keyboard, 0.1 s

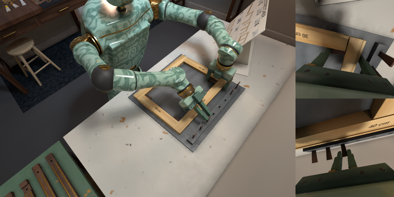R 206 626 329, 61 53 -59, 70 -1 72, 17. L 304 667 536, 0 100 1, 71 0 -70, 87. Base. Camera 688, -6 82 57, 100 7 0

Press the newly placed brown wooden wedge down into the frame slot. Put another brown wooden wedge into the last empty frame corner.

R> r6 w1 x17 L> w1
